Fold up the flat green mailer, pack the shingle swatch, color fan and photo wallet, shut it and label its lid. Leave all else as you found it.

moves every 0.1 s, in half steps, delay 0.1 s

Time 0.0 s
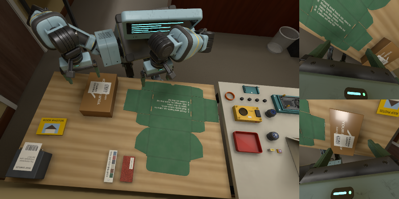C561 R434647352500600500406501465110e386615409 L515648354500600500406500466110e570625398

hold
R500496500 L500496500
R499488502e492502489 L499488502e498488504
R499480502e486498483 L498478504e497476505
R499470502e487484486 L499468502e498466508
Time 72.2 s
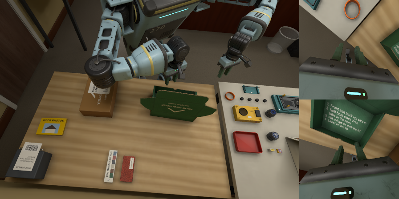C561 R535663364502600495412500452035e462615339 L613671385506599487409500458036e654601453

hold
hold
R503500499 L502500501 B500500499
R511500501500498500500 L509500505500498500500 B499498497
R522500501500496500500 L520500509 B497496494
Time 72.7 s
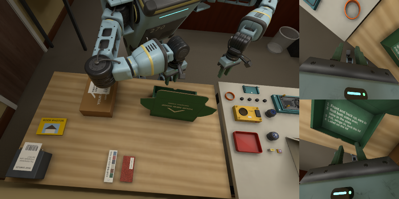C561 R535663364502600495412500452035e462615340 L613671385506599487409500458036e654601453

R531500501500496500500 L527500513500496500500 B495494490
R538500502500496500500 L534500516500494500500 B493493486
R546500503500494500500 L541500520500492500500 B492491483
R553500504500492500500 L548500524500492500500 B491490481
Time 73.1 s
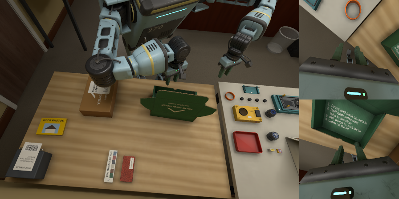C561 R536663364502600495412499452035e462615341 L614671385506599487409500458036e652601455

R557498504500492500500 L550500525500492500500 B491489480
R560498503500490500500 L552498526500492500500 B490489479
R560500503501490498500 L553498524500492500500 B490489479
R557500504499492497500 L551500523501492498500e513500543 B490489480
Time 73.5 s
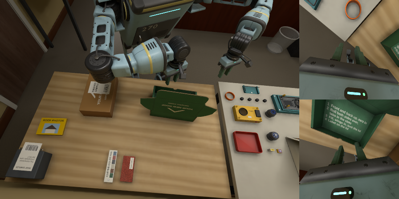C561 R536663364502600495413499452035e461615346 L614671385506599487409500458036e649603457

R554500502498494499500 L548500524501492498500e510500540 B491490481
R547500501500494500500 L541500520500494500500e510500540 B492491483
R542498502500494500500 L536500517500494500500 B494493486
R533500502500496500500 L528502511 B495494489
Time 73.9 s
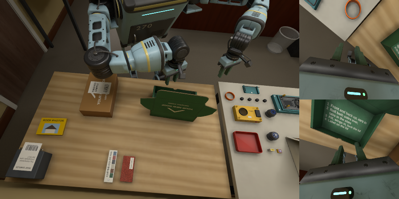C561 R535663364502600495412499452035e459615351 L613671386506599488409500458036e645603459

R521502500500496500500 L519502506500496500500 B497496492
R510500499 L509500505 B498498496
hold
L502500501
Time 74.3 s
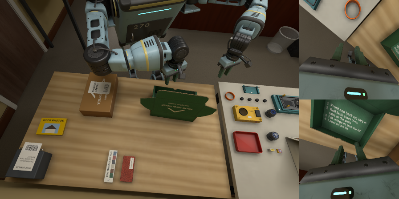C561 R535663364502600495413499452035e458615354 L613671385506599488409500458036e644603460

hold
hold
R496500500
R475504500498504499500
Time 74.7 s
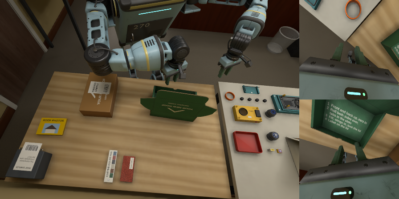C561 R536663364502600495413499451035e458615354 L614671386506599487409500458036e644603460

R449508497496508498500
R418512496496512500500
R394514497496514500500
R383518497496514500500
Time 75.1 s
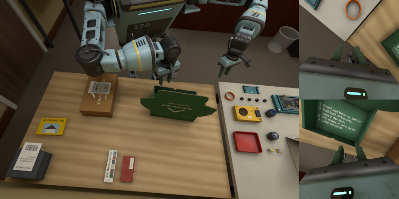C561 R525665364503600492410499456035e448616353 L613671386506599487409500458036e644603460

R381518496494516499500
R382518490494518499500
R383516481494518499500
R388514464494518499500
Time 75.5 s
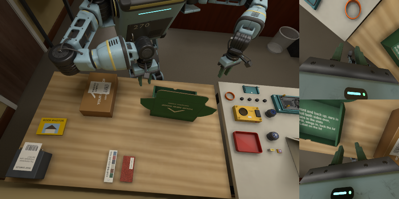C561 R499668363503599487405498468035e422618356 L613671386506599487409500458036e644603460

R397510442494520499500e391492550
R417506418494522499500e417488543
R439502398494522499540
R468500384494520499540
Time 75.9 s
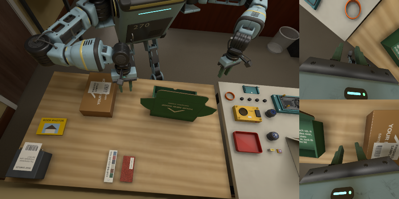C561 R479671354502599483402499480035e399617366 L613671386506599487409500458036e644604460

R489500378494516499540
R512502379494512499528
R527502380494510499500
R537502383496510500500e570498463
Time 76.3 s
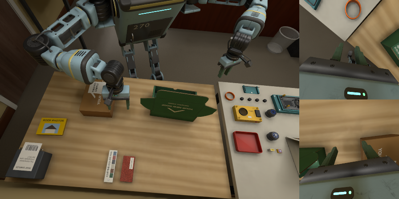C561 R473671325500598478400499495082e400617365 L613671386506599487409500458036e644604460

R539502382496510500500
R539502382496508500500
R540502385496508498500
R537502395496508498500
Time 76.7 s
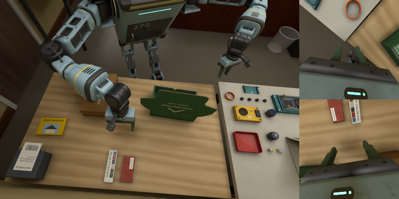C561 R479672300498597476400499502082e417618358 L613671386506599487409500458036e644604460

R534502409496506500500
R532502422496506500500e595490488
R528502433
R519500453496502498500
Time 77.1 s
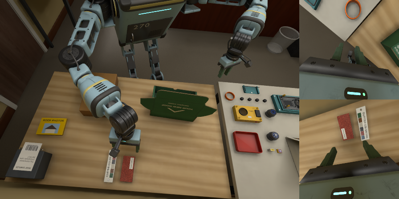C561 R485672279497597474400499508082e437617353 L613671386506599487409500458036e644603460

R512500479
hold
hold
hold
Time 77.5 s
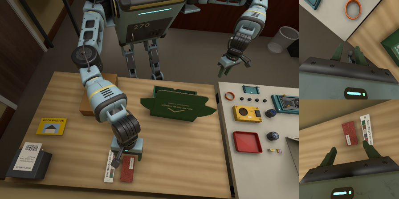C561 R487672273498596473400500509082e446616353 L613671386506599487409500458036e644603460

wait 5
R502500501
hold
R502500501
hold
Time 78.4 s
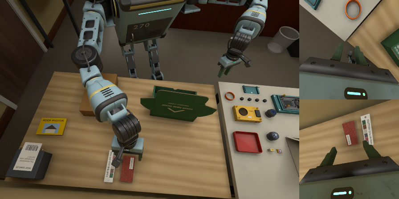C561 R487672273498596473400500509082e446616353 L613671386506599487409500458036e644603460

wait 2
R500498500 L500498500
R500496500e495502497 Le502506501
Re493508496 L500498500
Re491514495 Le503518504
Re491512495 Le503522504
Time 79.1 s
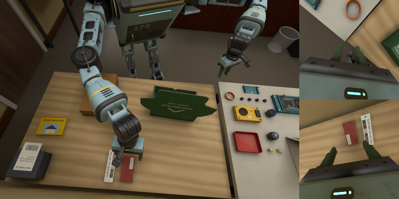C561 R487673273498596473400500509082e446618352 L613671386506599488409500458036e644605460

Re489518494 Le504526502
Re492518493 Le504526502
Re492520493 Le504528502
Re494520494 Le502528501
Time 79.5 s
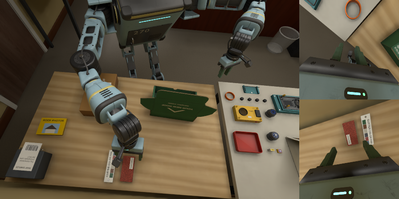C561 R488672273498596473400500509082e444621351 L613671386506599488409500458036e644610461

Re494522494 Le503528499
R500498500e496520495 Le503528499
Re497520496 Le503528499
Re497520496 Le501526498
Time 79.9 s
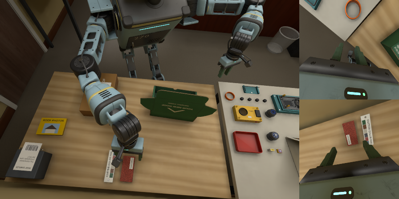C561 R487672273498596473400500509082e443626350 L613671386506599487409500458036e645616461

R500502500e497518496 Le501524498
Re497514496 L501500498e502520496
Re499510497 L501500498e501514498
R500502500 L500502500e501512498
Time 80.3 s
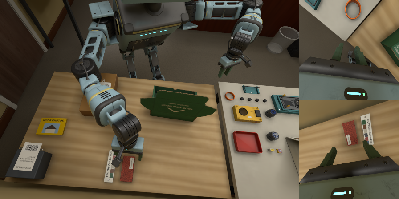C561 R487672273498596473400500509082e442630349 L613671386506599487409500458036e645622461

hold
hold
hold
hold
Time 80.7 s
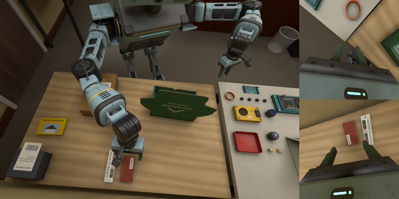C561 R487672273498596473400500509082e442630349 L613671386506599487409500458036e645623460

hold
R497524494499500502500
R492552486
R489578478500498500500
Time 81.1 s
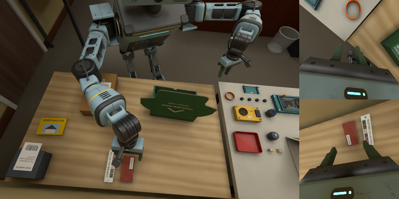C561 R487674272497596472400500509082e442631349 L613671386506599487409500458036e645623460

R490592472500496500500
R495592472
R497580476
R498556483
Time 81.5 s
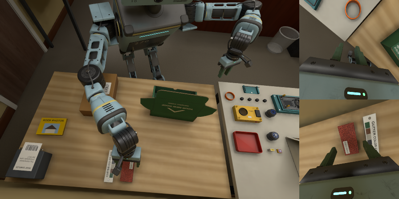C561 R485692267498596473400500507082e446640348 L613671386506599487409500458036e645623460

R500536488
R501516494
hold
hold
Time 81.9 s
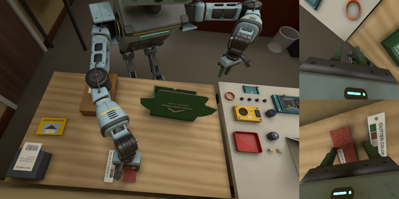C561 R485701265498596472400500507082e452644349 L613671386506599487409500458036e645623460

R497502501500500500466
hold
hold
hold
